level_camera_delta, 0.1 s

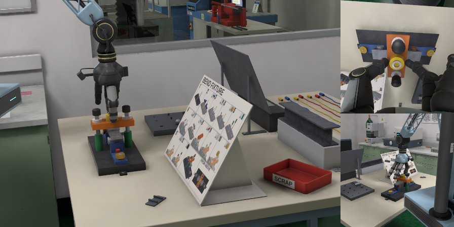R -218 490 1756, 0 100 0, -24 0 97, 42, tips 0 -34 176, 30 125 157, 0 31 178, -30 125 157. Base. Camera 642, -1 27 96, 100 4 0

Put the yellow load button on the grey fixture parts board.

R500502500500499500481t500505500i500499501m500494500r500500500 B500500500
